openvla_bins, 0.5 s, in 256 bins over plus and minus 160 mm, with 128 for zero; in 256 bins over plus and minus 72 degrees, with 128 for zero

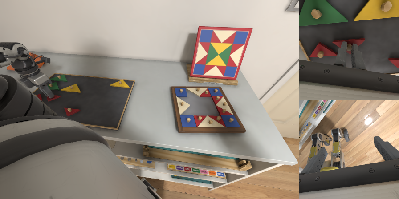R 378 186 78, 0 68 74, 78 46 -43, 110. L -473 -24 580, -1 68 74, 90 33 -30, 12. Base. Head 39 47. Camera 1242, 0 -68 -74

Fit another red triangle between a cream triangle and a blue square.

128 128 128 128 128 128 255 194 102 103 128 134 134 1 128 128 128 128 128
